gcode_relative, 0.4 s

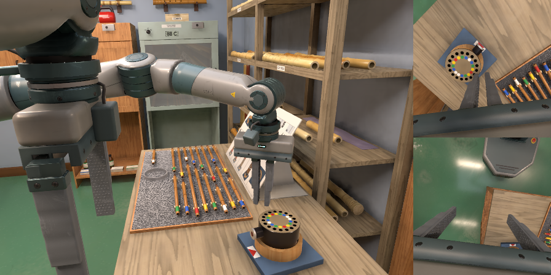R 469 -231 278, 0 0 -100, 0 100 0, 128. L 779 66 122, 2 5 -100, -87 49 1, 15. Base. Camera 567 -526 489, 13 94 -31, 99 -14 -3

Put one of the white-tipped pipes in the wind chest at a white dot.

T1 G91 G1 X-0.1 Y-0.3 Z0.0
T2 G91 G1 X-35.8 Y61.9 Z-15.3 A3.6 B-2.2 C15.2 S14.9
